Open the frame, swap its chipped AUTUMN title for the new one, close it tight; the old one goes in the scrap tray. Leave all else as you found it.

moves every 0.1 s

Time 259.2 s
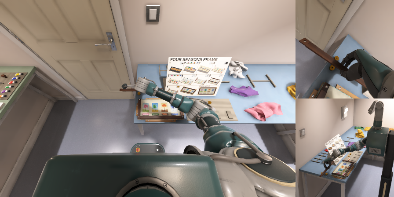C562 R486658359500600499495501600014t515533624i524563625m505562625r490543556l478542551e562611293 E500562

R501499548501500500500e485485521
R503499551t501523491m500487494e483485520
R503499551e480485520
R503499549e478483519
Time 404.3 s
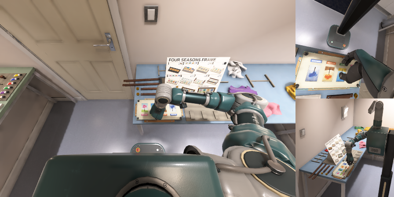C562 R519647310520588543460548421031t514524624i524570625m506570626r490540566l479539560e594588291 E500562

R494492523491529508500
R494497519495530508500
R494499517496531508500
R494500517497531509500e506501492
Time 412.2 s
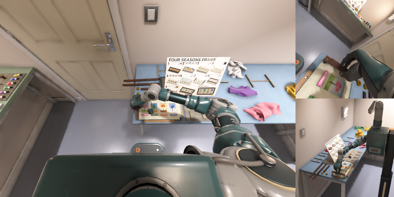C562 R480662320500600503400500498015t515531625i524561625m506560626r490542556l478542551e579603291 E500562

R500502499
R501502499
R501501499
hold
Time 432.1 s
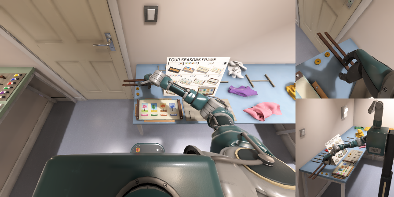C562 R497657367499600499469500595031t515523625i523570625m507570625r490541566l479540560e574605292 E500562

R464500539501525500500e439505525
R470501532501522500500
R477504524500518499500
R486512515500511499500
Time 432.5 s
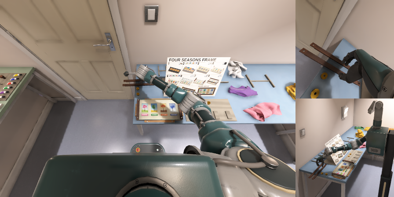C562 R485658380500600500498500600031t515523625i523570625m507570625r490541566l479540560e551606300 E500562

R493517508500505499500
R498519502
R499517499
R499511498501500500500
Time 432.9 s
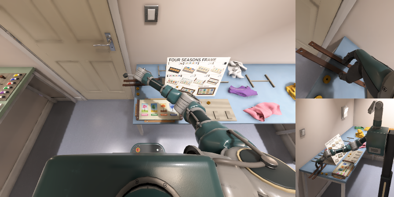C562 R484666381500600499501501600031t515523625i523570625m507570625r490541566l479540560e545607300 E500562

R499505499
hold
hold
hold
R500506497500497500500
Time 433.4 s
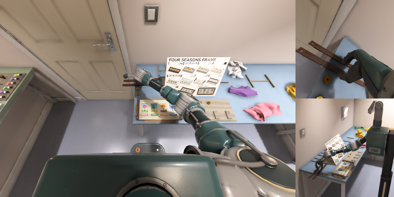C562 R484667382500600500501500600031t515523625i523570625m507570625r490541566l479540560e545607300 E500562

R501512496500494500500
R501514497500495500500
R499511498
R498510498500499500500
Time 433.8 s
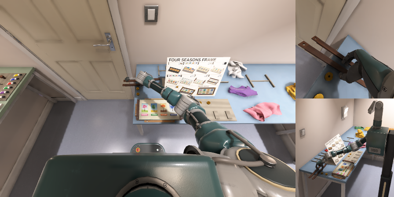C562 R485672381500600500494500600031t515523625i523570625m507570625r490541566l479540560e545608298 E500562

R499508499
R500505499
hold
R500501499t500501499
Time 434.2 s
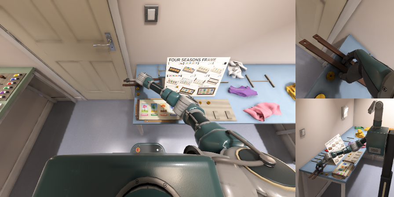C562 R485675381500600500494500600031t515523624i523570625m507570625r490541566l479540560e544609298 E500562

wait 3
Rt500502500i500498500m500497500
Rt500504500i500496500m500495500
Ri500496500
R499501500t500505500i500496500m500495500
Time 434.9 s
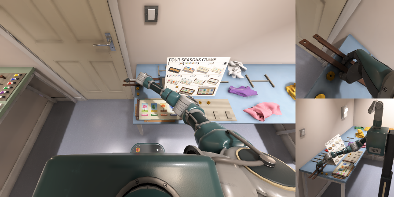C562 R485675381500600500494500600026t515525624i523566625m507565625r490541566l479540560e544609298 E500562

Rt500504500i500496500m500495500
Rt500505500i500496500m500495500
Rt500506500i500496500m500495500
Rt500506500i500496500m500495500
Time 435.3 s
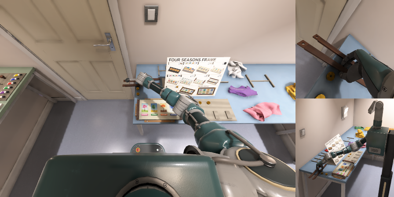C562 R484675381500600500494500600020t515526625i523562625m507560625r490541566l479540560e544609299 E500562

Rt500504500i500496500m500499500
R500502499t500502499i500495500
Rt500505499i500499500m499498499
Rt501511498i500498499m499495498r500500499l500500499
Rt501517496i499496498m499493497r500500497l500500497
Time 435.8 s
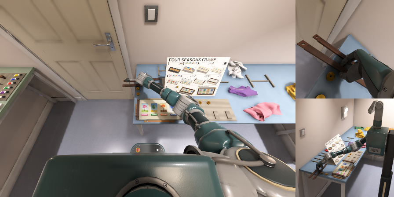C562 R484675381500600500494500600017t515527625i524559626m506559626r490541566l479540560e544609299 E500562

Rt502519495i499494498m500492497l501500497
Rr500500497
Ri499493498r500500497l501501498
Rt501517495l500500498
Rr500500497l500500498
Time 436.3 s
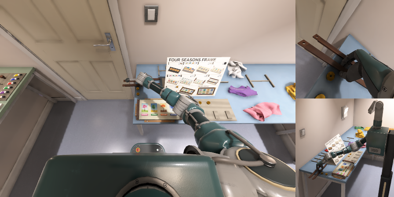C562 R484675381500600500494500600015t515528625i524559625m507558626r491541561l479540555e544609299 E500562

Rl500500498
Rr499500497l500501498
R500501499
R500496499r500501498l500501498
R500489499
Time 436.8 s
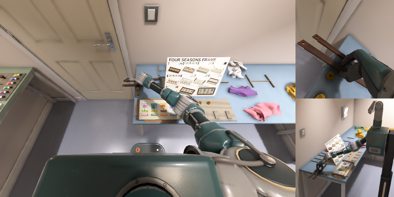C562 R485674381500600500494500600015t515529625i524559626m507559626r490541558l478541552e545609298 E500562

R499480499e507494505
R499474498i498493497r500501499l500501499
R498469495
R498467489
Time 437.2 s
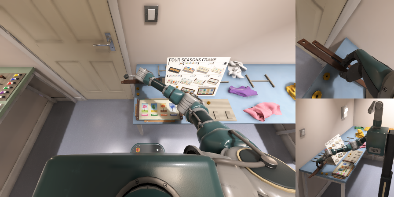C562 R485664380500600500494500600015t515529625i523559625m507558626r490542557l478542551e549607300 E500562

R498475475r499501499
R498488461
R496496451500501500500e517512484
R497499446e517512482
